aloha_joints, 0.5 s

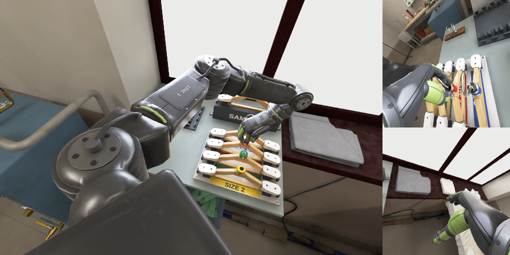R joints 94 27 -64 87 -120 97 -128, 578 -114 399, 0 0 -100, 100 0 0, 96, tips 15 -12 123, 21 106 124, 4 106 125, -13 107 122, -28 104 102. L joints 86 28 -105 62 100 -109 -171, 488 269 125, 0 0 -100, 90 -43 0, 17, tips 15 -30 125, 24 -63 126, 6 -61 125, -10 -43 56, -22 -42 51. Torso joints 470. Base. Head 54 48. Camera 71 64 641, 39 54 -74, 81 -59 0
[1.501, 0.490, -1.840, 1.089, 1.751, -1.909, -2.986, 0.17, 0.015, -0.030, 0.125, 0.024, -0.063, 0.126, 0.006, -0.061, 0.125, -0.010, -0.043, 0.056, -0.022, -0.042, 0.051, 1.635, 0.472, -1.117, 1.526, -2.095, 1.691, -2.239, 1.00, 0.015, -0.012, 0.123, 0.021, 0.106, 0.124, 0.004, 0.106, 0.125, -0.013, 0.107, 0.122, -0.028, 0.104, 0.102, 0.470, 0.000, 0.000, 0.000, 0.944, 0.833]

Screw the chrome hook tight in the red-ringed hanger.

[1.505, 0.493, -1.838, 1.096, 1.752, -1.915, -2.982, 0.42, 0.015, -0.016, 0.125, 0.024, -0.076, 0.126, 0.006, -0.076, 0.125, -0.010, -0.041, 0.059, -0.022, -0.041, 0.055, 1.635, 0.472, -1.117, 1.526, -2.094, 1.691, -2.239, 1.00, 0.015, -0.012, 0.123, 0.021, 0.106, 0.124, 0.004, 0.106, 0.125, -0.013, 0.107, 0.122, -0.028, 0.104, 0.102, 0.470, 0.000, 0.000, 0.000, 0.943, 0.833]
